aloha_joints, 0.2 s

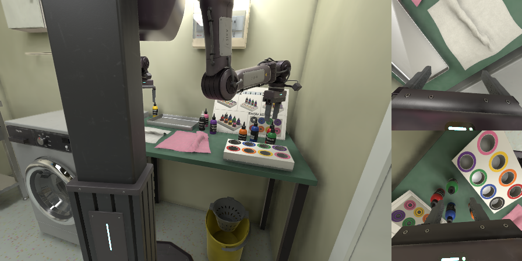R joints -1 3 46 101 16 -103 78, 315 -521 154, 0 1 -100, -65 76 1, 56. L joints 19 -5 -6 81 -12 -100 55, 541 136 165, 0 0 -100, -58 82 0, 110. Torso joints 926. Base. Camera -476 -208 343, 95 3 -32, 5 -100 4
[0.330, -0.080, -0.112, 1.416, -0.210, -1.752, 0.955, 1.00, -0.025, 0.055, 0.796, 1.762, 0.275, -1.794, 1.367, 0.51, 0.926, 0.000, 0.000, 0.000]

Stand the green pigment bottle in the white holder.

[0.329, -0.080, -0.111, 1.417, -0.211, -1.753, 0.954, 1.00, -0.005, 0.087, 0.819, 1.720, 0.290, -1.786, 1.381, 0.51, 0.926, 0.000, 0.000, 0.000]
